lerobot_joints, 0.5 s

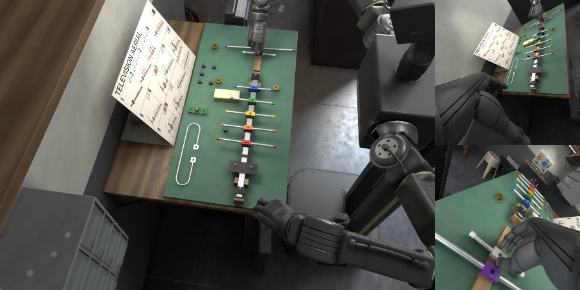R joints 104 73 -123 90 134 -65 -90, 446 -355 45, 0 0 -100, 0 100 0, 17, tips 12 25 104, 20 54 106, 5 54 105, -9 34 56, -18 33 50. L joints 46 116 -30 108 137 -74 -42, 345 418 302, 0 0 -100, -70 72 0, 81, tips 13 10 103, 18 -89 104, 3 -90 105, -11 -90 102, -24 -88 86. Torso joints 716. Base. Camera 419 700 1122, 10 -49 -87, -99 -16 -2
{"right_j1.pos": 103.9, "right_j2.pos": 73.0, "right_j3.pos": -123.1, "right_j4.pos": 90.2, "right_j5.pos": 134.1, "right_j6.pos": -65.1, "right_j7.pos": -90.5, "right_grip.pos": 21, "right_thumb_x.pos": 12.5, "right_thumb_y.pos": 24.6, "right_thumb_z.pos": 104.5, "right_index_x.pos": 19.8, "right_index_y.pos": 54.2, "right_index_z.pos": 105.6, "right_middle_x.pos": 5.4, "right_middle_y.pos": 54.1, "right_middle_z.pos": 105.0, "right_ring_x.pos": -8.6, "right_ring_y.pos": 33.9, "right_ring_z.pos": 55.6, "right_little_x.pos": -18.2, "right_little_y.pos": 32.6, "right_little_z.pos": 50.1, "left_j1.pos": 46.4, "left_j2.pos": 115.5, "left_j3.pos": -29.7, "left_j4.pos": 108.5, "left_j5.pos": 137.3, "left_j6.pos": -74.1, "left_j7.pos": -41.8, "left_grip.pos": 100, "left_thumb_x.pos": 12.7, "left_thumb_y.pos": 10.4, "left_thumb_z.pos": 103.3, "left_index_x.pos": 17.7, "left_index_y.pos": -89.0, "left_index_z.pos": 104.2, "left_middle_x.pos": 3.3, "left_middle_y.pos": -89.5, "left_middle_z.pos": 105.2, "left_ring_x.pos": -10.5, "left_ring_y.pos": -90.1, "left_ring_z.pos": 102.1, "left_little_x.pos": -23.6, "left_little_y.pos": -87.9, "left_little_z.pos": 85.7, "t1.pos": 716.5, "forward.pos": 0.0, "left.pos": 0.0, "turn_left.pos": 0.0}

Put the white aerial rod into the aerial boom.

{"right_j1.pos": 102.6, "right_j2.pos": 72.7, "right_j3.pos": -123.1, "right_j4.pos": 89.8, "right_j5.pos": 134.2, "right_j6.pos": -64.0, "right_j7.pos": -91.4, "right_grip.pos": 39, "right_thumb_x.pos": 12.5, "right_thumb_y.pos": 16.2, "right_thumb_z.pos": 104.4, "right_index_x.pos": 19.8, "right_index_y.pos": 61.2, "right_index_z.pos": 105.5, "right_middle_x.pos": 5.4, "right_middle_y.pos": 61.1, "right_middle_z.pos": 105.0, "right_ring_x.pos": -8.6, "right_ring_y.pos": 33.9, "right_ring_z.pos": 56.2, "right_little_x.pos": -17.9, "right_little_y.pos": 32.4, "right_little_z.pos": 50.7, "left_j1.pos": 46.5, "left_j2.pos": 115.6, "left_j3.pos": -29.7, "left_j4.pos": 108.5, "left_j5.pos": 137.3, "left_j6.pos": -74.1, "left_j7.pos": -41.8, "left_grip.pos": 100, "left_thumb_x.pos": 12.7, "left_thumb_y.pos": 10.3, "left_thumb_z.pos": 103.3, "left_index_x.pos": 17.7, "left_index_y.pos": -89.0, "left_index_z.pos": 104.3, "left_middle_x.pos": 3.3, "left_middle_y.pos": -89.5, "left_middle_z.pos": 105.2, "left_ring_x.pos": -10.5, "left_ring_y.pos": -90.1, "left_ring_z.pos": 102.1, "left_little_x.pos": -23.7, "left_little_y.pos": -87.9, "left_little_z.pos": 85.7, "t1.pos": 716.5, "forward.pos": -0.1, "left.pos": 0.1, "turn_left.pos": 0.0}
